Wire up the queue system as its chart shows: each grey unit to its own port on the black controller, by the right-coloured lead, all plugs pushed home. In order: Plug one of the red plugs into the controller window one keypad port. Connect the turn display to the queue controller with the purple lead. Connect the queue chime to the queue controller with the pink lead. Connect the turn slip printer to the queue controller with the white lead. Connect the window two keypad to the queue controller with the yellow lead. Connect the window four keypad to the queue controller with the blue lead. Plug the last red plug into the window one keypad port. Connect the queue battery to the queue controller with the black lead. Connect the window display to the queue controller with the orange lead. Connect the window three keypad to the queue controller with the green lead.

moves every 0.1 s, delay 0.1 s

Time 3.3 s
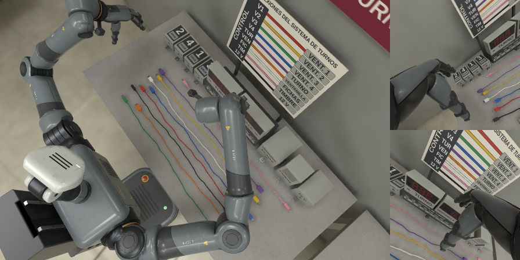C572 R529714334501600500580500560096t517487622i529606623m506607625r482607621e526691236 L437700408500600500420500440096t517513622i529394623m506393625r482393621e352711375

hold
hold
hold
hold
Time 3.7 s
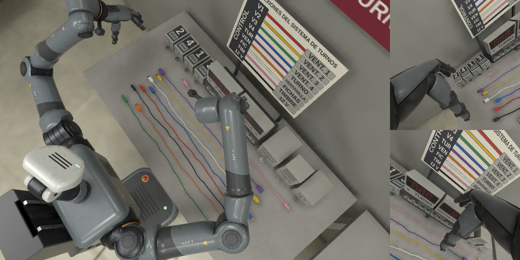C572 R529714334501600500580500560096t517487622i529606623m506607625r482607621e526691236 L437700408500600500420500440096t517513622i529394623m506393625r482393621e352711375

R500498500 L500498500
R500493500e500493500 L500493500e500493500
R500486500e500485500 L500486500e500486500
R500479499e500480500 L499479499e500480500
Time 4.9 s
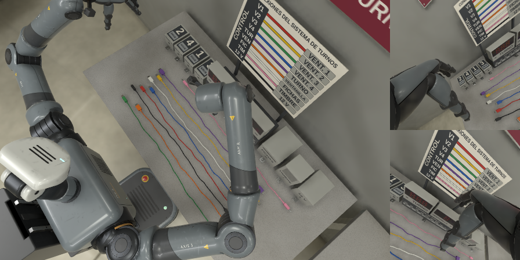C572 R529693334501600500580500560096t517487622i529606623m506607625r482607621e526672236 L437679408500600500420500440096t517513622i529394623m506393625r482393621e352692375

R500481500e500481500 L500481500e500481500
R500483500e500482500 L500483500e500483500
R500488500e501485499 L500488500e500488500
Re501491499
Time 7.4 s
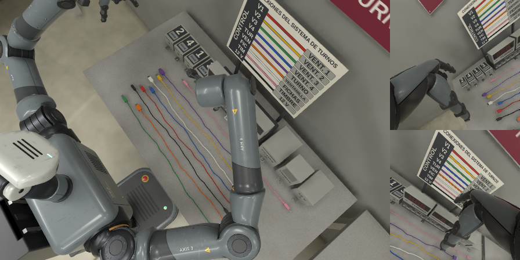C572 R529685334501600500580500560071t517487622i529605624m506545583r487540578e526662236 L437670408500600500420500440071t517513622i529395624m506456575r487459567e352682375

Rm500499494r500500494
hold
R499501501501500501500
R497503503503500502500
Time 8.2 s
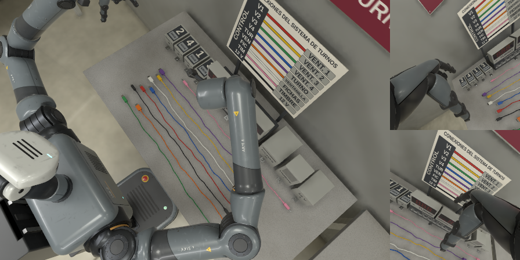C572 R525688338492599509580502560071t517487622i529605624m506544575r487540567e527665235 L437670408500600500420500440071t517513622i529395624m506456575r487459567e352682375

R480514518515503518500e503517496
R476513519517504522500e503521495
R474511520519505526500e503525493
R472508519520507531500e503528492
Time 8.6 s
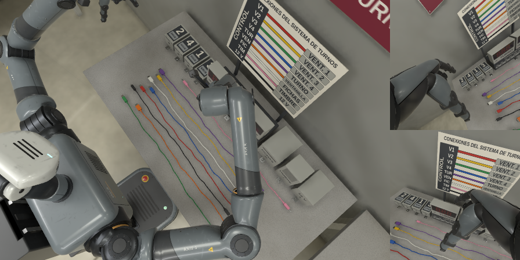C572 R515694347465588532581511557071t517487622i529605624m506544575r487540567e528672234 L437670408500600500420500440071t517513622i529395624m506456575r487459567e352682375

R472503517521509536500e501531490
R474497515521511540500e500533488
R478492512521512545500e498534487
R485486508521513549500e497533484
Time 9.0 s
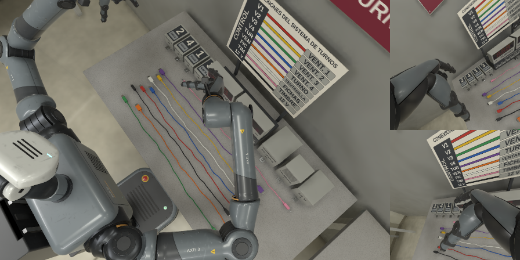C572 R502693356434545561575539553071t517487622i529605624m506544575r487540567e528684230 L437671408500600500420500440071t517513622i529395624m506456575r487459567e352682375

R495482503520514552500e495533482
R506481497520515556500e492537481
R518481491520516560500e489538480
R531486484520516562500e487537478
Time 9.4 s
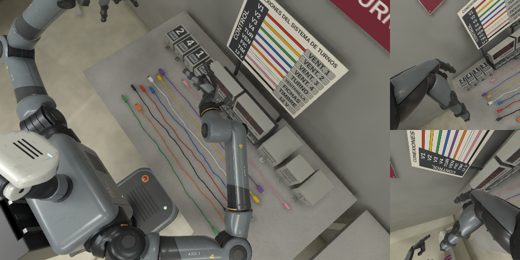C572 R501682357444471578541571557071t517487622i529605624m506544575r487540567e526699223 L437670408500600500420500440071t517513622i529395624m506456575r487459567e352682375

R542493477520516562500e484536477
R551502470521517563500e482535476
R556513463522518563500e479534476
R558524455524518562500e477532475
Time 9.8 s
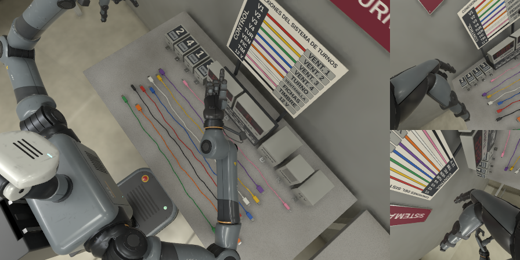C572 R523679346516427566489565575071t517487622i529605624m506544575r487540567e520713213 L437670408500600500420500440071t517513622i529395624m506456575r487459567e352682375

R557536448525520559500e475529475
R553547443526522556500e474526475
R545555438526523553500e473522476
R536561434526525548500e473519476
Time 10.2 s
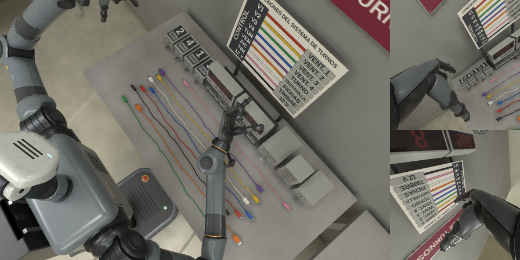C572 R549696322586457527477515596071t517487622i529605624m506544575r487540567e510724202 L437670408500600500420500440071t517513622i529395624m506456575r487459567e352682375

R526564433525528543500e474516478
R516564432524529539500e473514480
R506561433523530534500e474512481
R498558435520530529500e475510482
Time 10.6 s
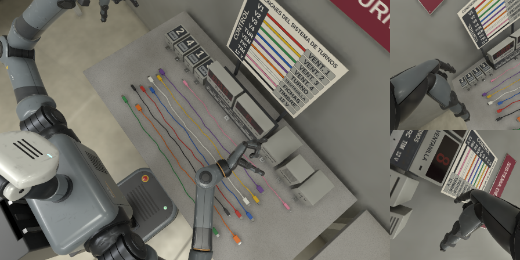C572 R560725291597516484520476595071t517487622i529605624m506544575r487540567e499731191 L437670408500600500420500440071t517513622i529395624m506456575r487459567e352682375

R492552439517530524500e477507484
R486545444515528520500e479505486
R483539450512526517500e481504488
R482532455509524514500e483503490
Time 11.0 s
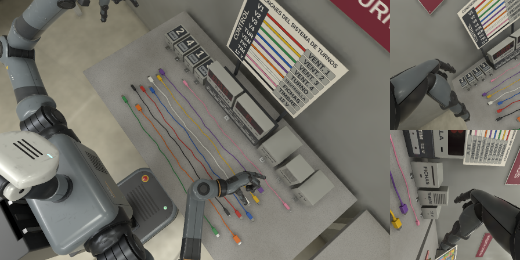C572 R555747265572554457565469569071t517487622i529605624m506544575r487540567e488733183 L437670408500600500420500440071t517513622i529395624m506456575r487459567e352682375

R482526462507521510500e485502492
R483520469505518508500e488502494
R486515476503514506500e491501496
R490510483502510504500e494501497
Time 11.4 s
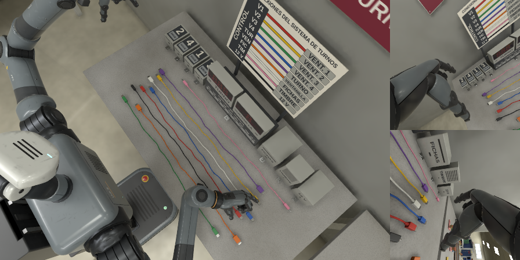C572 R547759249549569446586474544071t517487622i529605624m506544575r487540567e482734178 L437670408500600500420500440071t517513622i529395624m506456575r487459567e352682375

R494506490501506502500e497501499
R498502496500503501500e499501500
Re500500501
R500500500
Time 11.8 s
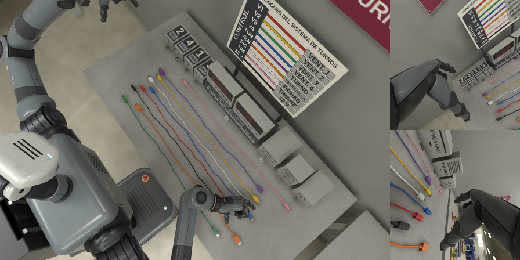C572 R545761245542571443590476537071t517487622i529605624m506544575r487540567e480734177 L437670408500600500420500440071t517513622i529395624m506456575r487459567e352682375

hold
Rt500502500i500496501 Lt500498500i499504501
R500502500t500507502i499488502 L497507505501499501500t500493502i499512502
R500504501t500512502i498484502 L495517511503498502500t500488502i498516501
R500506501t500514501i499486500 L496534513508497504500t500486501i499514500
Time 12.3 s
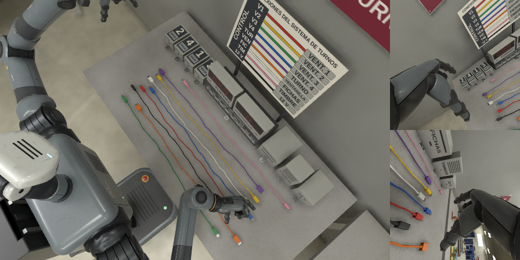C572 R545762245542571443590476537063t517490623i528597625m506544575r487540567e479734177 L436673409499600501420500439064t517510623i528403625m506456575r487459567e351685375

R500508500i499490499 L498550512512495506500i499511500
R500510499t500505499i499490500 L500558511514494506500t500494500i499511500
R500511500t500505498i499488500 L502560510514494506500i499513500
R500513500t500509499i499488500 L502561510513494507500t500498498i499510500
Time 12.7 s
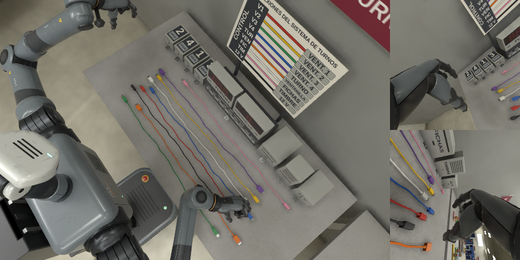C572 R545765245542570443590476537044t517503624i527584625m506544575r487540567e479735177 L435691415491598516424504435043t517496626i527417625m506456575r487459567e347694371

R500515500t500512500i500494500 L502562510513494507500t500492499i500505500
R499516500t500512500i500495500 L502563511514494506500t500489500i500502500e491501493
R499517500t500510500 L502563511514494506500t500489500i500501500
R500515500t499500500i500498500 L502562511513494506500t500499500i500502500
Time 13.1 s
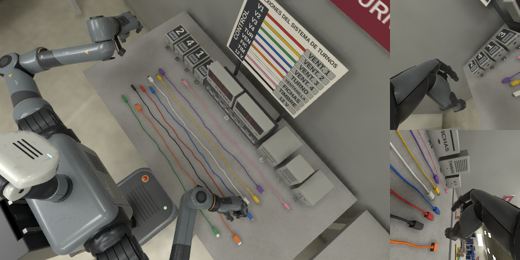C572 R545771245542571443590476537028t517514623i526573625m506544575r487540567e478736178 L436718420479592533430510429033t517490624i526426625m506456575r487459567e343697367

R500513500t500506499i499489498m500500499r500500498 L502562512513494506500t500493499i499511498m500500498r500500498
R500512500t500501500i500499500m500501500r500500499 L502563513513494506500t500498500i500501500m500500499r500500499
R500510500t500504500e501499500 L503563512514494506500t500495500i500498500m500501500
R500507500t500502501m500500501r500500501 L503554510512495505500m500500501r500500501
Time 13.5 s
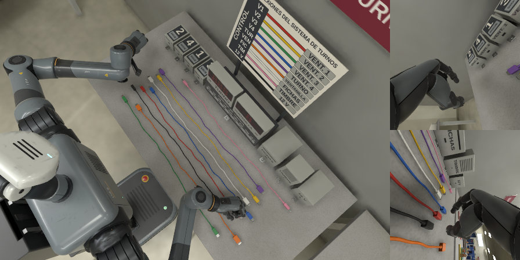C572 R545777245542571443590476537018t517520623i525566624m506544574r487540566e477737179 L436745426466581548436517425022t517483623i525433624m506456574r487459566e347703369

R500505500 L502545508510496505500t500498500
L501527505506498503500
R500501500 L501511502
L500502501501500500500
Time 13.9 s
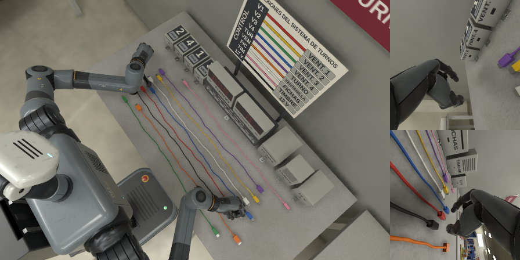C572 R545779245542571443590476537019t517522624i526570625m506544575r487540567e477737179 L436764430458571556439524424023t517481623i526427625m506456575r487459567e355716367

hold
hold
hold
hold
R502505502t500506500i500496500
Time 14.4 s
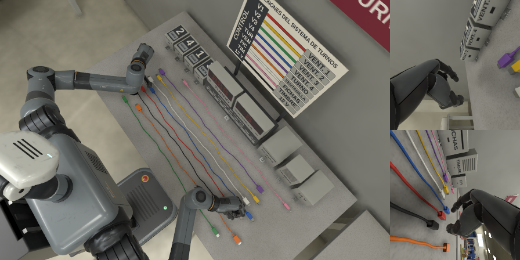C572 R545780245542571443590476537018t517522624i526570625m506544575r487540567e477737179 L436764430458571557439524424023t517481623i526427625m506456575r487459567e355717367

R503511505501499500500t500506499i500496499m500500499
R503514506t501515496i499487496m500500497r500500498
R502514504500499500500t500501500i500499500m500500499r500501500
R500512502t500508498i499493498m500500499r500500499
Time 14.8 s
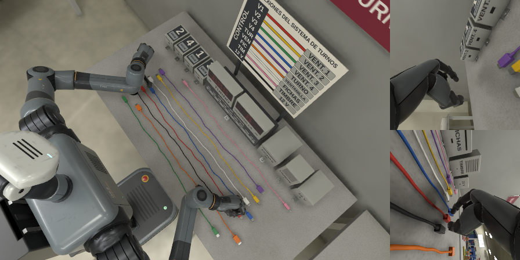C572 R546784247543571444589476538005t517532622i525562623m506544573r487540566e477738181 L436764430458571557439524424023t517481623i526427625m506456575r487459567e355717367

R500509501t499493502i500505502m500500502r500500501
R500505500t501503500i500497500m500500501
Rt501494502i500504502m500500501
Rt502494501
Rt502492502
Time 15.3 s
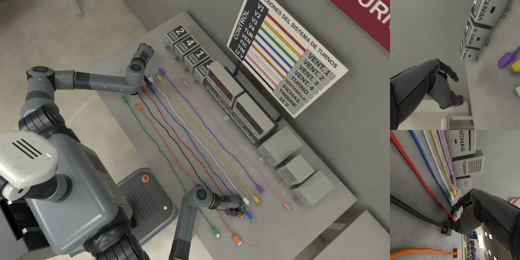C572 R546787248543571444589476538004t515533623i525562624m506544574r487540567e477739182 L436764431458571557439524424023t517481623i526427625m506456575r487459567e355717367

Rt502498501i500498500
Rt502501501i500494500
Rt502502501
Rt502503501i500494500
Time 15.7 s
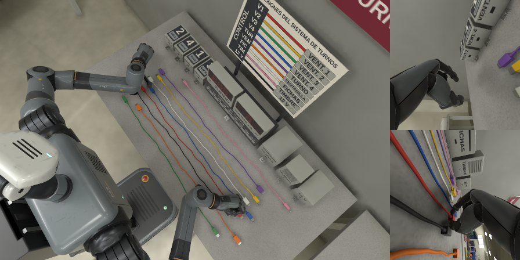C572 R546787248543571444589476538003t515533623i525562625m506544574r487540567e477739182 L436764431458571557439524424023t517481623i526427625m506456575r487459567e355717367

Rt502499500i500497499
Rt502508497i499489496m500500499r500500499
Rt503517494i498481492m500500497r500500497
Rt504523491i498476489
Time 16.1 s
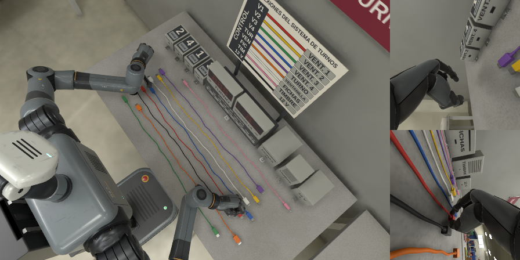C572 R546787248543571444589475538002t515533623i525560625m506544574r487540567e477739182 L436764431458571557439524424023t517481623i526427625m506456575r487459567e355717367

Rm500500497r500500497
Rt505521492i498476489m500500497r500500497
Rm500500497r500500497
Rm500500497r500500497
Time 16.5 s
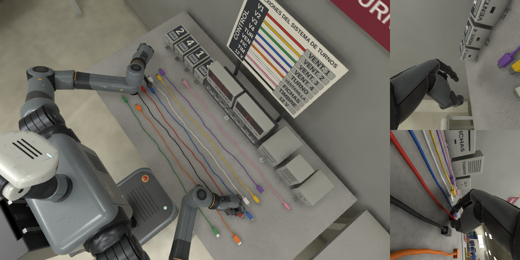C572 R546787248544571444589475538000t513537622i525559625m506544571r487540563e477739182 L436764431458571557439524424023t517481623i526427625m506456575r487459567e355717367

Rm500500497r500500497
R499499499
R499495498t507520493m500500497r500501498
R500490499t507517494i498479491m500500497r500501498
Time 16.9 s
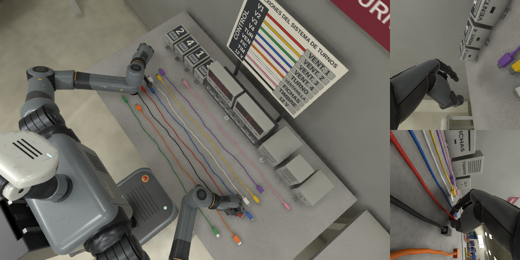C572 R546787248543571444589475538000t513537622i525559625m506544567r487540559e477739182 L436764431458571557439524424023t517481623i526427625m506456575r487459567e355717367

R501486500t507510497i499486495
R500485500t507508498i499489496m500501498r500501498
R500487500e504496497
R500492499i499489496r500501499
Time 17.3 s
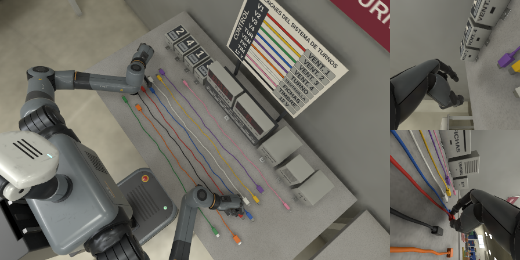C572 R546781248543571444589476538000t515535623i525559625m506544564r487542557e477738181 L436764430458571557439524424023t517481623i526427625m506456575r487459567e355717367

Rt503510497r500501500
R500500500
hold
R499498501
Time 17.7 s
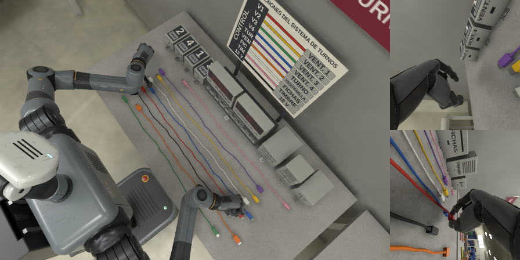C572 R546779247543571444589476538001t516534623i525559625m506545563r486543556e478737180 L436764430458571557439524424023t517481623i526427625m506456575r487459567e355717367

R496489505500498500500
R492480512500496500500
R486479527500491500500
R481483543500485500500
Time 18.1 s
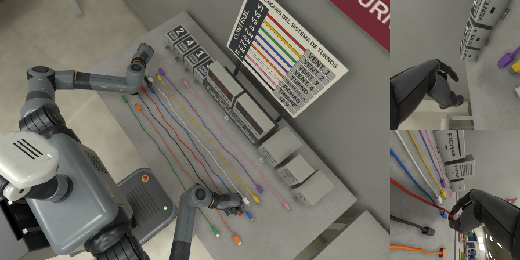C572 R544775250545571446588476541001t516534623i525559625m506545563r486543556e479737180 L436764430458571557439524424023t517481623i526427625m506456575r487459567e355717367

R479490553500481500500e512507518
R479497556500480500500t502512496i499488495e513507521
R479501557500480500500t502514495i499486494e511508524 L500500500
R479501557500480500500t503516494i499483493e510507525
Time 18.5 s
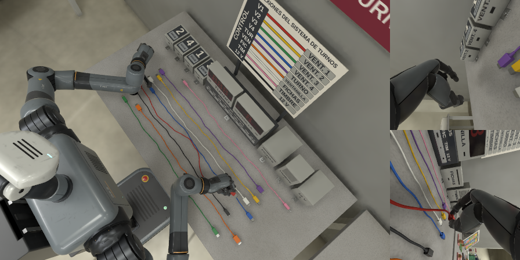C572 R536770272557571458575476562001t516534623i525559625m506545563r486543556e483740188 L436764431458571557439524424023t517481623i526427625m506456575r487459567e355717367

R479500557501479500500t504518493i498481492e511506526
R479501558501479500500t505520493i498479491e511505526
R479501557500479500500t506522491i498477489e511504528
R479501557500479501500e511503529
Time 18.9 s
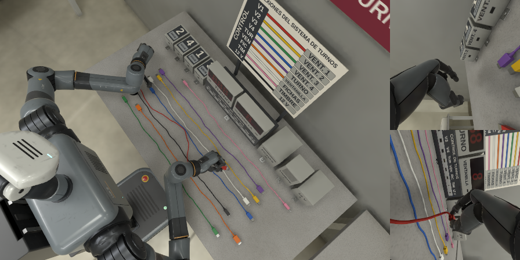C572 R527770297568570477553475581000t514535622i525558625m506545563r486543556e487743200 L436764430458571557439524424023t517481623i526427625m506456575r487459567e355717367

R480501557501479501500e511501530
R480501557501479500500t507522492e511499531
R480501557500479500500e511498532
R480501557500479501500e511496534
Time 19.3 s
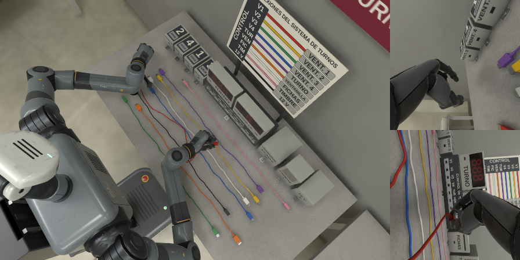C572 R518771323572570499525476594000t513536622i524558625m506545563r486543556e492744213 L436764430458571557439524424023t517481623i526427625m506456575r487459567e355717367

R481500557501479501500e511494534
R481501557501479501500e510491536
R481501557500479501500e509489538
R482500557500479501500e508487539
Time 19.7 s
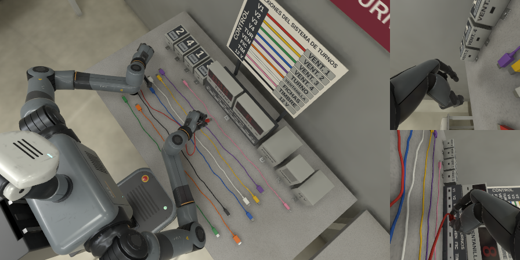C572 R510771348569570520496476597000t513536622i524558625m506545563r486543556e496742229 L436764430458571557439524424023t517481623i526427625m506456575r487459567e355717367

R487501556501480501500e507484539
R494503553501481501500
R506504539501487501500
R515504522500493501500t508522491
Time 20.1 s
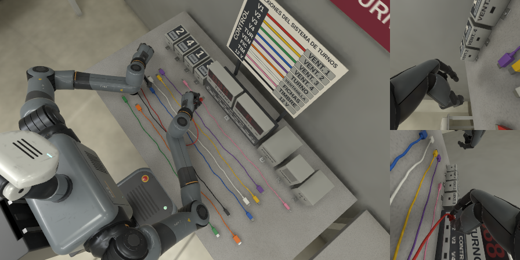C572 R503772373560570539468476592000t513536622i524558625m506545563r486543556e499735247 L436764431458571557439524424023t517481623i526427625m506456575r487459567e355717367

R513503510
R507501503501499501500
R502500501t508516495i499483493
Rt508509498i499490496
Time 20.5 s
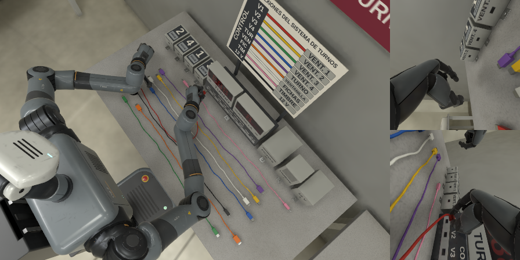C572 R508773380557570543462476589000t513536622i524558625m506545563r486543556e500732252 L436764430458571557439524424023t517481623i526427625m506456575r487459567e355717367

hold
Rt506510497
Rt503511496
hold
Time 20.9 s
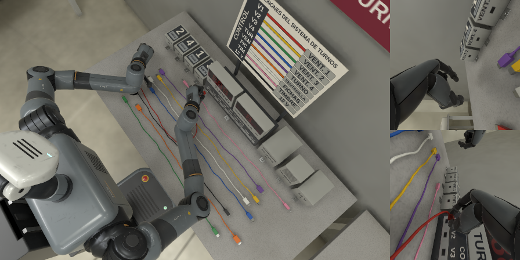C572 R508773380557570543462476589002t518533623i525559625m506545563r486543556e499732251 L436764431458571557439524424023t517481623i526427625m506456575r487459567e355717367

hold
hold
R501505501
R501510503
